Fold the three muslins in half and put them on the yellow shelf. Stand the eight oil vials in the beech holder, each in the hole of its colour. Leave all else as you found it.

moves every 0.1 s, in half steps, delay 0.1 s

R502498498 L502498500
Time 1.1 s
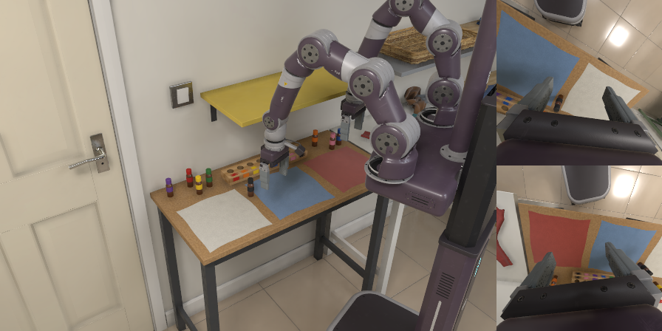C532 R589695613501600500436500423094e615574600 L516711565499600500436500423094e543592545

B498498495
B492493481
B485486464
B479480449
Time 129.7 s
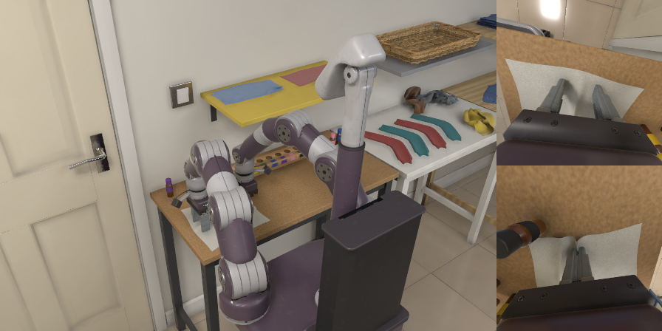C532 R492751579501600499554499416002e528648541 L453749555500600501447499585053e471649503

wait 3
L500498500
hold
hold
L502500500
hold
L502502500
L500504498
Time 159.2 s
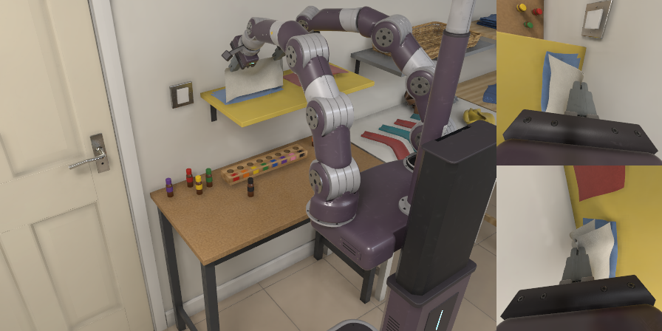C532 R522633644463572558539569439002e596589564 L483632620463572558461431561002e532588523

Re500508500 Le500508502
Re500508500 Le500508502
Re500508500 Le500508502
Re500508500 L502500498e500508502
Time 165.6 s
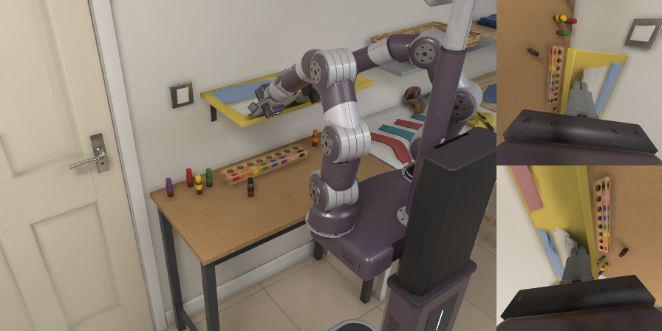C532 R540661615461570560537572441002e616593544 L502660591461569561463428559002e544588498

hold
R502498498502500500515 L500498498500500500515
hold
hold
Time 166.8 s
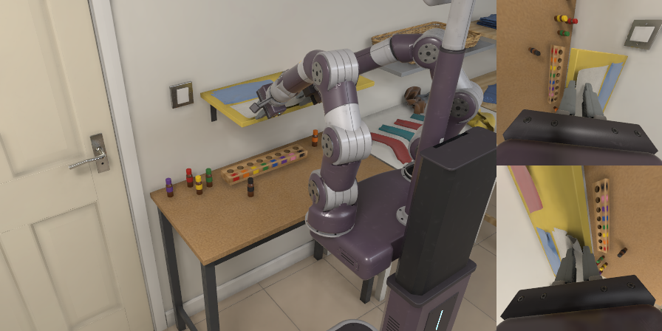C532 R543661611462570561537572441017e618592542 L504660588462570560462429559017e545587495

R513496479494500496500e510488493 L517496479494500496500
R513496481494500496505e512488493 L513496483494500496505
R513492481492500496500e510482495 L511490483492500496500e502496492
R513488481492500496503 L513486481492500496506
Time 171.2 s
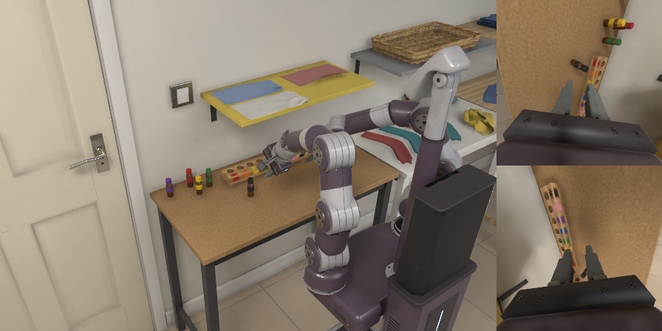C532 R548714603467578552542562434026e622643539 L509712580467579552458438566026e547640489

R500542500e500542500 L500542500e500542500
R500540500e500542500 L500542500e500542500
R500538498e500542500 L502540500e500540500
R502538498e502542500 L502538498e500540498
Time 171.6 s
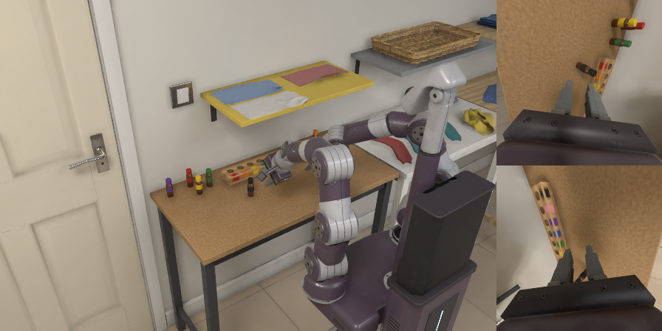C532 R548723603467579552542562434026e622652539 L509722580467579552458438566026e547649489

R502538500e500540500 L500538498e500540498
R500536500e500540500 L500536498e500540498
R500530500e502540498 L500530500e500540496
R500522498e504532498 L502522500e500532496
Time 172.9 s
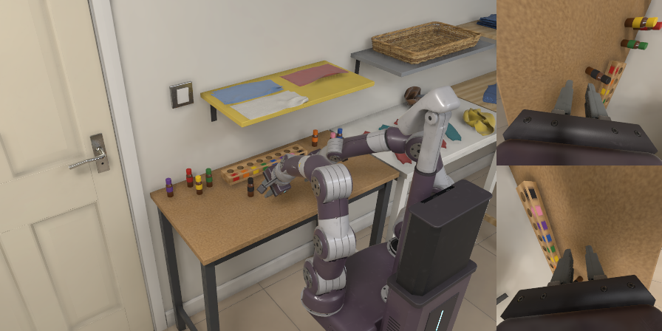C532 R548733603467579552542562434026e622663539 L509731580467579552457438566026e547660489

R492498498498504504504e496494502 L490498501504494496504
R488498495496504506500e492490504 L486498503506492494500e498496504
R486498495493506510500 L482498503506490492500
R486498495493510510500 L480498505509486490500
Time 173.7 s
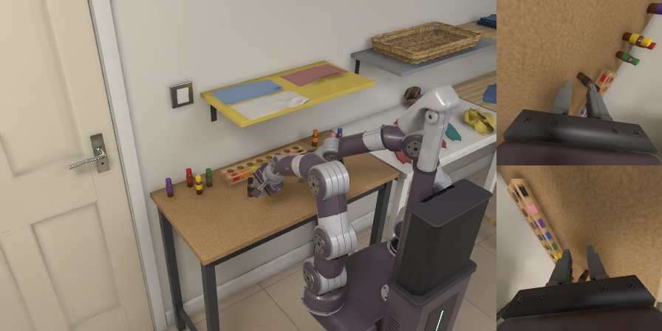C532 R541732601463578550525560424030e619661541 L501731582468577555439438550030e545660492

R474496491489514517504 L466496508513478485504
R474496491489514517500 L466496508515478487500
R474496491489514517500 L466496508515480487500
R474496491489514515500 L464494508513480487500
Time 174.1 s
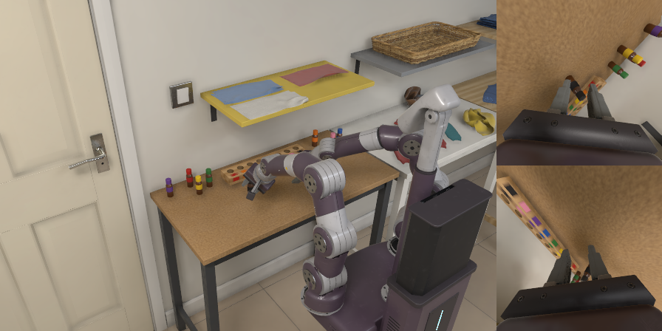C532 R535731599458577548508555417034e617662542 L493730584468575558425442533034e542661495

R474494491487514515500 L466494506513478485500
R474494491487514517500 L466496506515478485500
R474494491489514517500 L464496508515478487500
R474496491489514517500 L466496508513480487500
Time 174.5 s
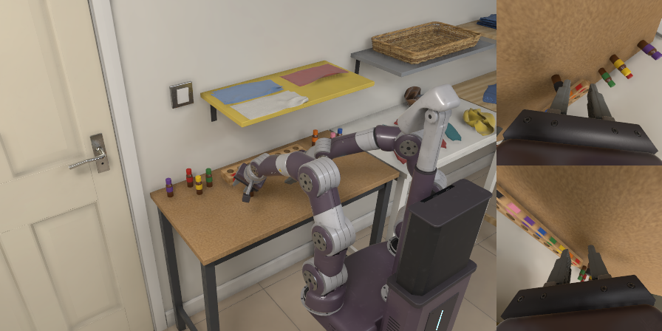C532 R530731598454576546492548413034e614663542 L485729586467573560415450515034e539662498

R474496491489514517505 L466494506513480485505
R474494491489514517500 L466494506513480485500
R474494491489514515500 L466494508515478487500
R476496491489514515500 L466496508515478487500
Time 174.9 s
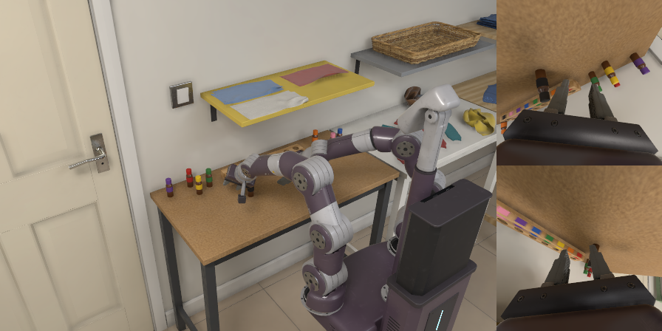C532 R524730596450574545477539411039e612664543 L477728588467571562409459497039e535663502

R476496491487514517500 L466494508513480487500
R474494491487514517500 L466494506513480487500
R474494491489516517500 L464494506515478485500
R474494491489516517500 L466496508515478485500
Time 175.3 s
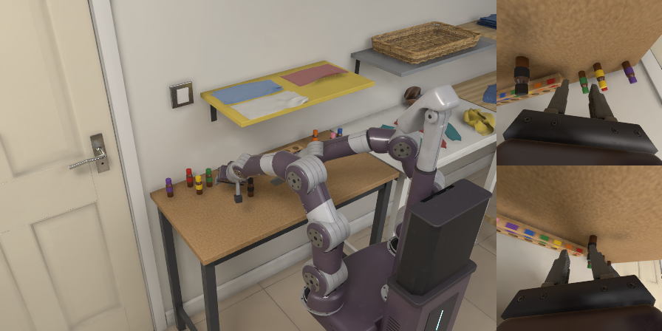C532 R518729594446571545462527411039e609665543 L469728590464569563407471479039e531664505

R476494491489514517504 L466494508515478487504
R476494491489514515500 L466494506513480487500
R478494491489512515500 L468494506513482487500
R480494493491512514500 L472492507513482489500
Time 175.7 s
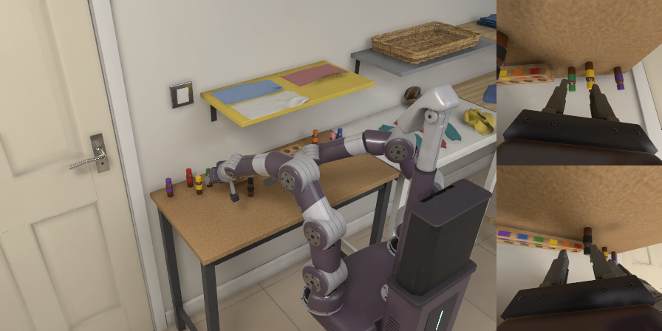C532 R512728593443568546450515415043e607667544 L461727592462567564409485462043e527666507

R482494493491510514500 L476494505510484491500
R484496493491510512500 L478494503509486490500
R488494495493508510500 L482496503506488492503
R490496495496506508503 L486496503506490494500
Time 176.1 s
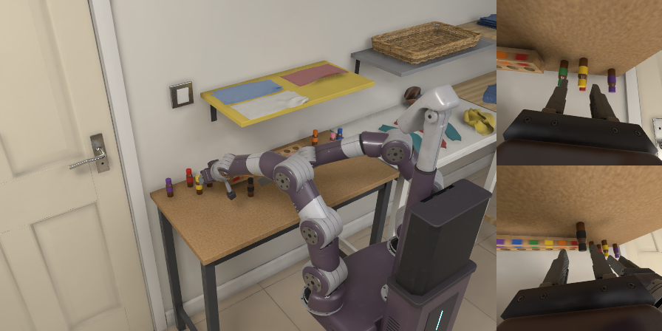C532 R508728591441566546442504419043e605668544 L455727593460565565413496451045e524667509

R494496496498504506500 L490496501506492496496
R496498498498502504496 L494496502504496498500
L498498500502498498500
R500498500500502502500 L500498500
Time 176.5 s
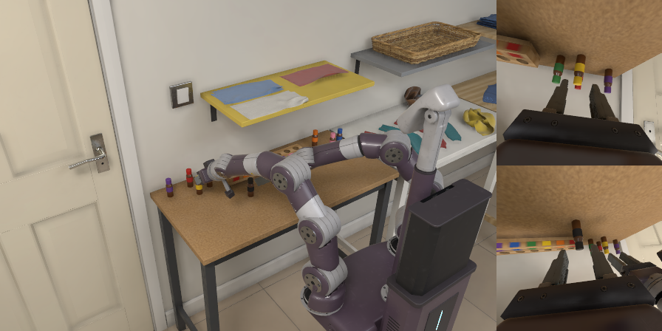C532 R506728591439565546440500420042e604669544 L453726594459564565415500447042e523668510

hold
hold
hold
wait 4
R504498500 L504498500
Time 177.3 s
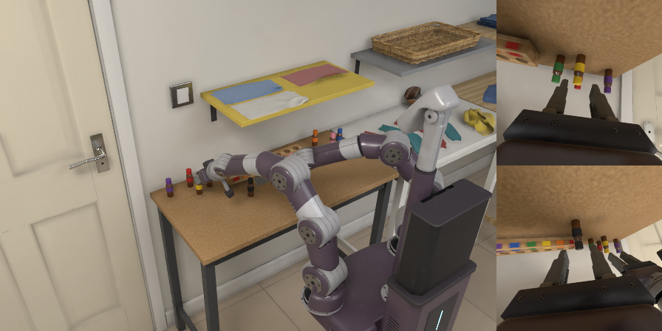C532 R506727591439564547439500421042e604669544 L453726594459564565415500447042e523668510

hold
hold
hold
R498500502 L500500502
R494504506 L498502506
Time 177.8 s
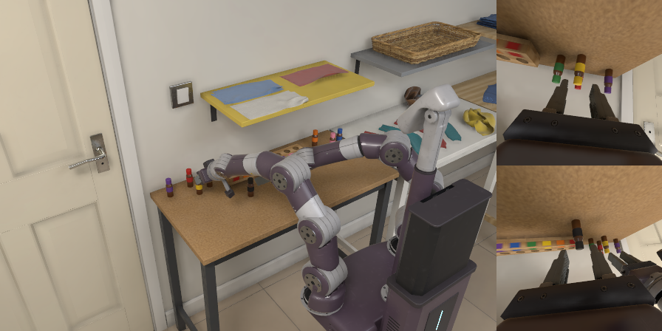C532 R506728591439564547439500421042e604669544 L453726594459564565415500447042e523668510

R490508509 L495506512
R485512513 L491510516
R481516517 L489512519
R477516519 L489514523
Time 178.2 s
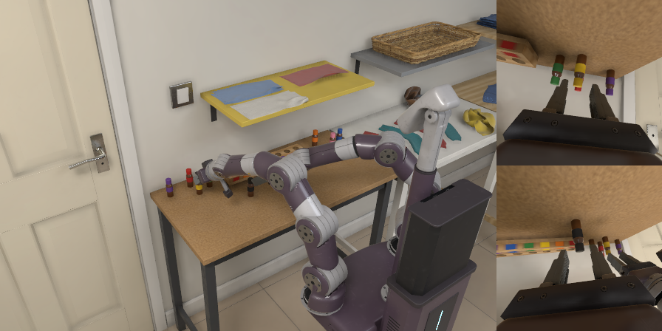C532 R502731594439564547439500421042e600671546 L451729598459564565415500447042e520670513

R477516519 L487516525
R479516519 L487514523500498502500
R477516519 L487514523
R477516519 L487514525
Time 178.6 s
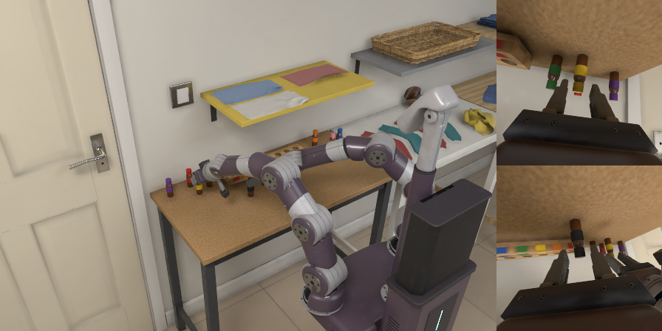C532 R497735599439564547439500421042e593674549 L447733603459564564416500446042e517674518

R479514517 L487516523
R481512515 L487514521
R487510511 L491508516
R494504508 L495504510
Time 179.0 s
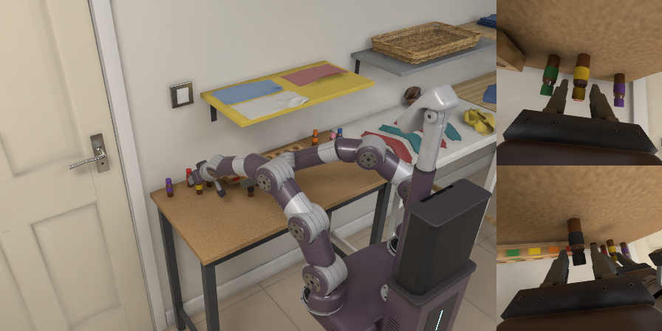C532 R492738602439564547439500421042e589677551 L444736608459565564416500446042e513677523

R498500502
hold
hold
hold
R502498500500500500496 L502498500500500500496
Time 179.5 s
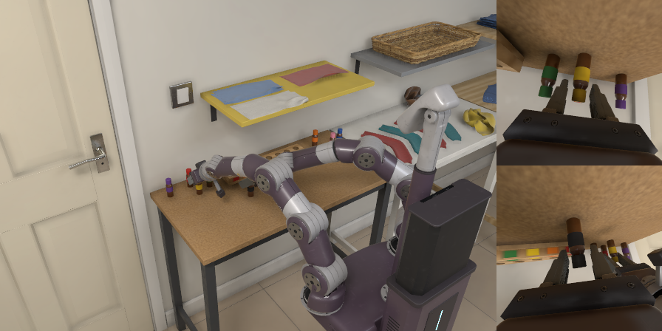C532 R492738603439564547439500421042e588677551 L444737609458564564416500446042e513678523

hold
R504498500500500500496 L502496500500500500496
hold
R502498498500500500496 L502498498500500500496
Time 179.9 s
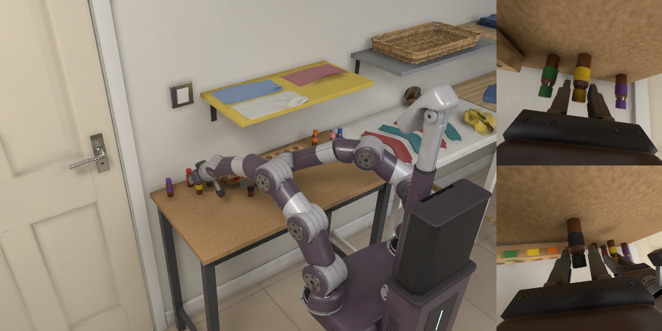C532 R492739603439564547439500421034e588677552 L444736609459564564416500446034e513678523

hold
R502498500500500500496 L502498498500500500496
hold
R502498500500500500496 L502498500500500500496
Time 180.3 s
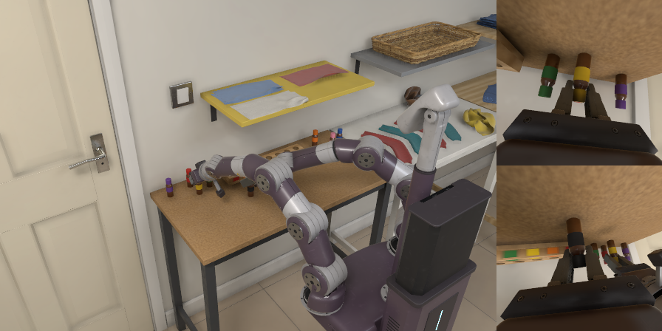C532 R492739603440565547439500421026e588677552 L444737608459564564416500446026e513678523

hold
R502498498500500500496 L502498500500500500496
hold
R502498498500500500496 L502498500500500500496
hold
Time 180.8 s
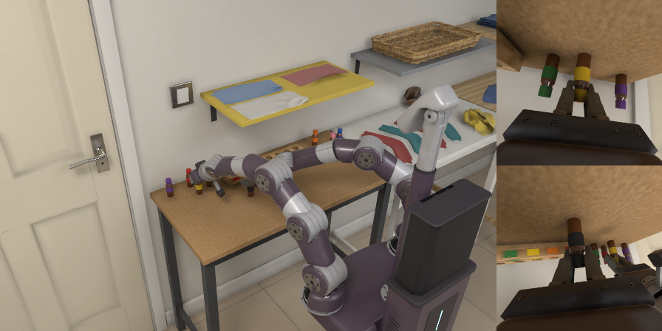C532 R492739603440565547439500421023e588677552 L444737609459565564416500446023e513678523

R502498500
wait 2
R502494500 L504494498
R502490500500498502500 L504490498500502502500
R504484500 L504482498
R506478500 L504476496
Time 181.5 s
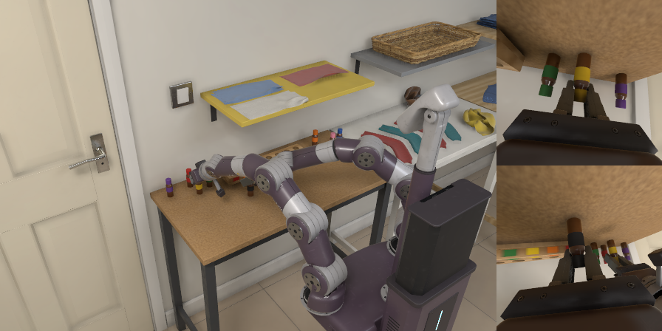C532 R492737603439564546440500420023e588676552 L444736608459565564415500447023e513677523

R508474502 L506474492502500500500
R512474507 L509472490
R521474515500504502500 L517472489
R531474528500506502500 L527474489
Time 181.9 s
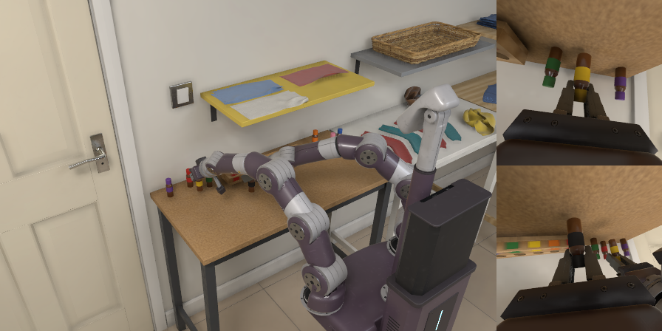C532 R493732604439564546439500420023e591674551 L445731607459564565415500447023e516674520

R540476538502506500500 L532476492
R546478544502508498500 L536478496
R548484548500510500500 L538484502
R546490548500510500500 L540490510
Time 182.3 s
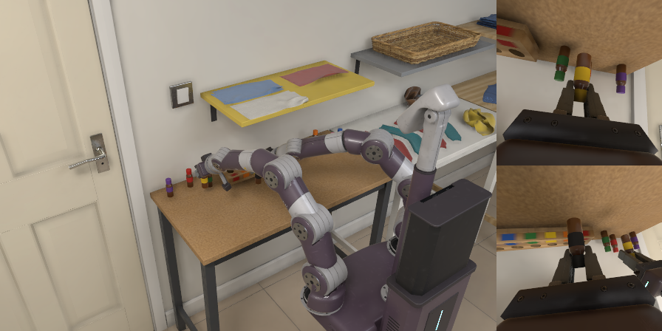C532 R502728612441564550435500424023e596671553 L452726606459564565416500447023e521671517

R544492548500508500500 L541492516
R542490548500510500500 L545494520
R541492550500510500500 L547494522
R541496550500510500500 L547494524
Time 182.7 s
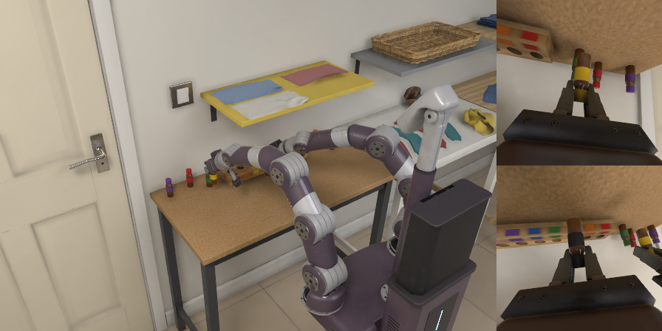C532 R511726623445564553430499428023e599670555 L461725609459564565416500446023e525669518

R541498550500510500500 L547496524
R541496552502508500500 L545496524
R539496552502508500500 L541496526
R539496552500508500500 L541498530
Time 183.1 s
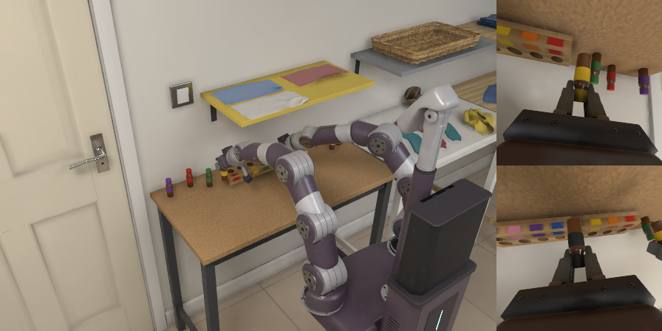C532 R520726634448564557426499433023e601669559 L471725615459564565415500447023e529669520

R537498552500508500500 L539500530
R537498552500508500500 L538498532
R537498552502508500500 L536498532
R535498552502508500500 L536498534
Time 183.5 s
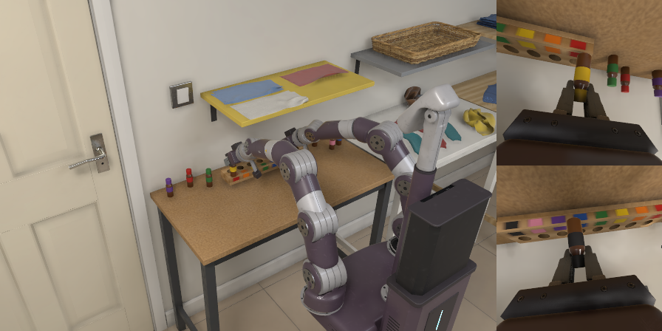C532 R528726646451564559422499437023e602670563 L479725622459564565415500447023e531670524

R535496554500506500500 L536498536
R535498554500506498500 L534498536
R533498554502508500500 L532498538
R529496552502508500500 L530498536
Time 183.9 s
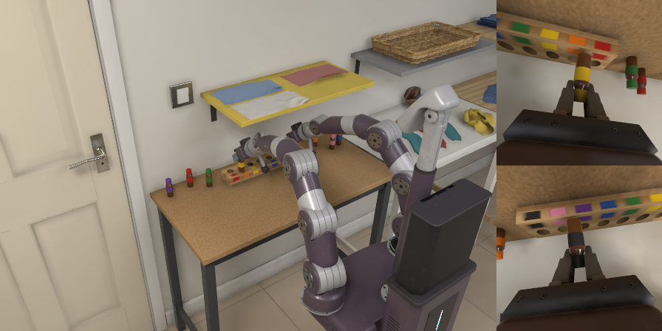C532 R536727658455564561419500441023e603672569 L486725630459564565415500447023e533673529

R526496547 L526498535
R522498543500504500500 L522498533
R518500539 L518500531
R514500533502504500500 L515500529
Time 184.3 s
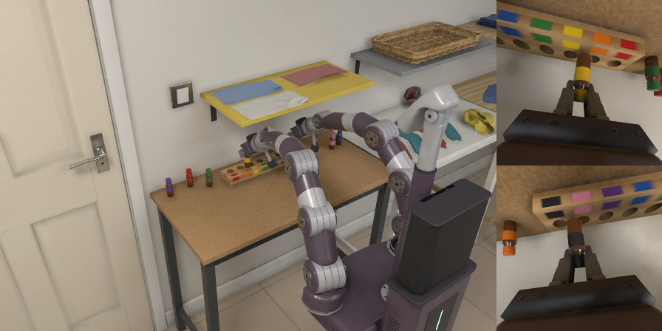C532 R541727668457564563417499444023e603675575 L492725638459564565415500447023e534677535

R513500525502504500500 L509498522
R509498518 L507498518
R505498512500502500500 L505498512
R504498508 L504498506500500502500
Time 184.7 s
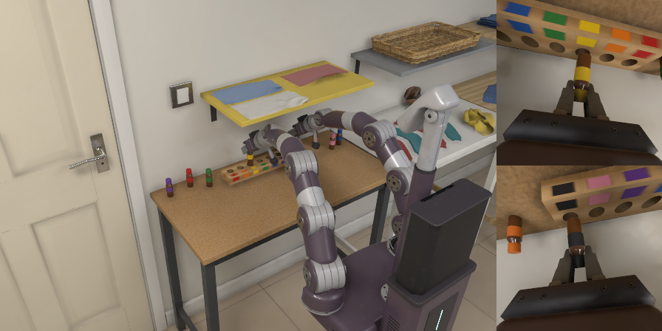C532 R543727674458564564416500445023e602677578 L494725643459564565415500447023e535680539

hold
hold
hold
hold
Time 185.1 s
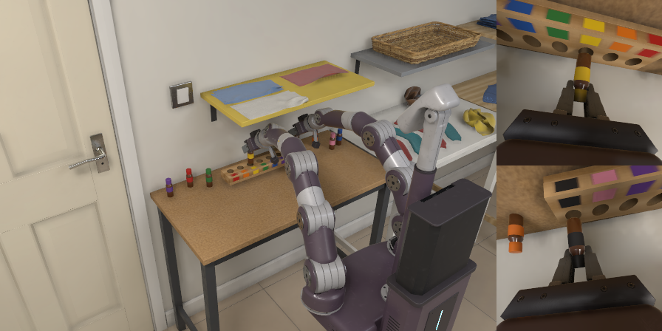C532 R543727675458564564416500446023e602677578 L494725644459564565415499447023e535680539

hold
R498498496 L498498496
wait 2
R500496498
hold
L500498498
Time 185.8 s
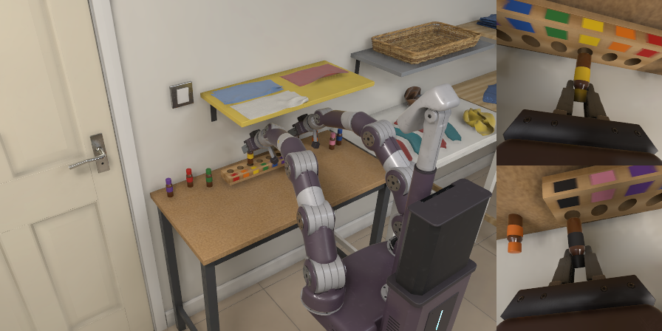C532 R543727674458564564416500446023e602677578 L494725643459564565415499447023e535680539

R500500498 L498500500
L498502502
R500502500 L498502502
R502502500 L498502500
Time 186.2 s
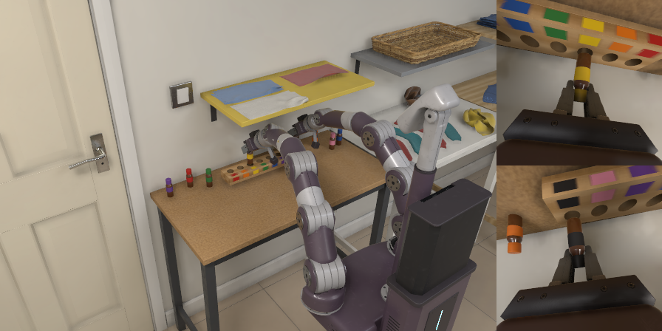C532 R543728675458564564416500446023e602677578 L493726644459564565415499447023e534681540

R502504498 L498504500
R500504496 L500504498
R500504498 L500504498
R500504498 L500504498
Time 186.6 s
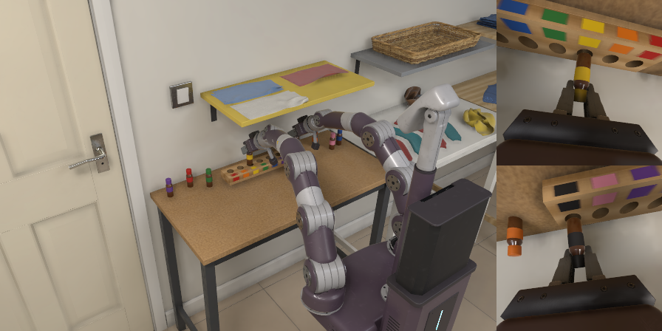C532 R543729675458564564416500446023e602677579 L493727644459564565415500447023e534681540

R500504498 L500506498
R500504498 L500506496
R500506498 L500506496
R500508498 L500504498
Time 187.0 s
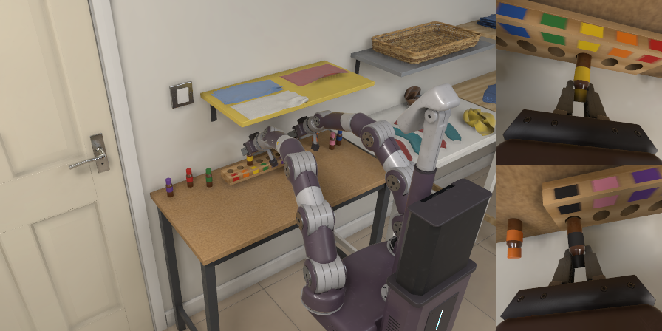C532 R543730674458564564416500446023e602678579 L493729644459564565415500447022e534682540

R500494498 L500496498
hold
hold
hold
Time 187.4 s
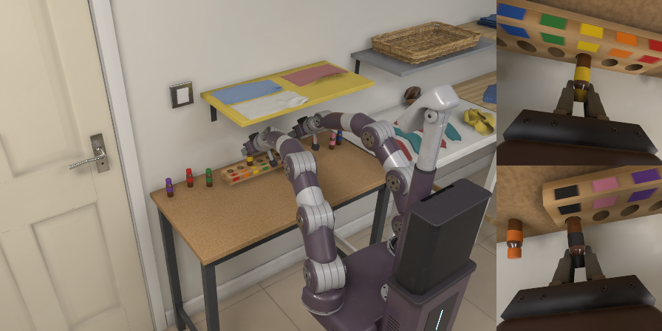C532 R543730674458564564416500446023e602677579 L493728644459564565415499447022e534682540

L500498500500500500505
hold
L502498498
R502498498
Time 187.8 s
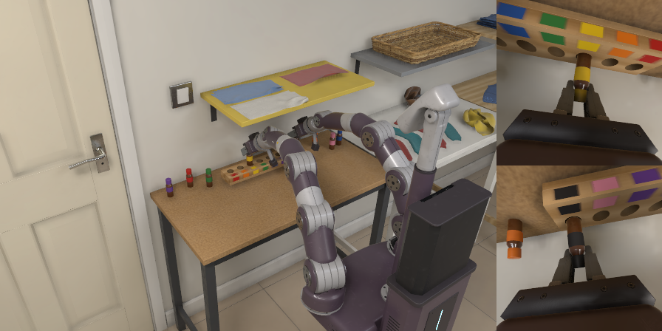C532 R543730675458564564416500446023e602677579 L493728644459564565415499447022e534682540

hold
R502498498
hold
R500500498
R500502498
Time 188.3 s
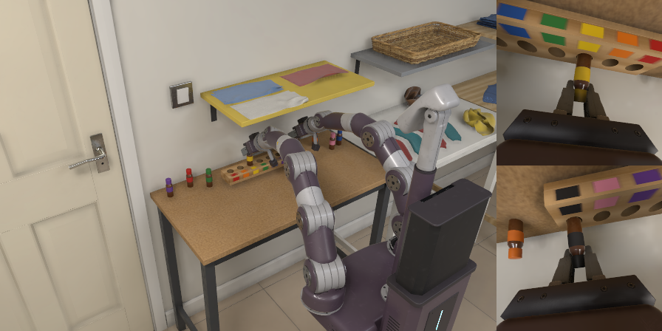C532 R543730675458564564416500446023e602677579 L493729644459564565415499447022e534682540

R500504498 L500502498
R500506498 L500504498
R500506498 L500506498
R500506498 L502506498
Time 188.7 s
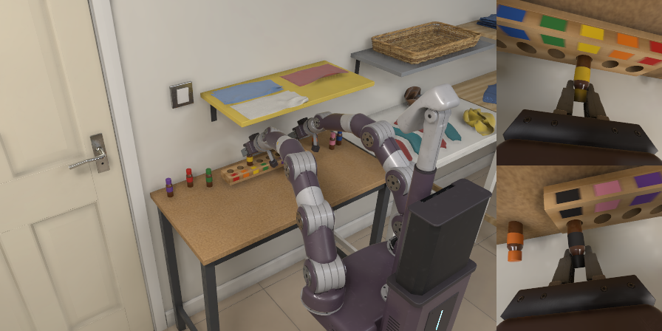C532 R543732675458564564416500446023e602678579 L493730644459564565415499447022e534682540

R502506498 L502508498
R502508498 L500508498
R500506498 L500506498
R500504498 L500504498
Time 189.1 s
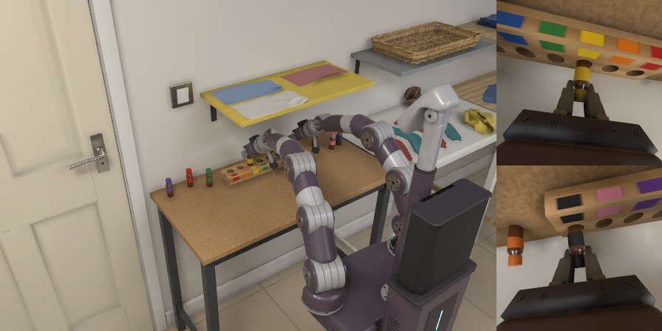C532 R543734675458564564416500446023e602678579 L493732644459564565415499447022e534683541

R500502496 L500504498
R500502496
R500502498 L500502498
R500504498 L500502498
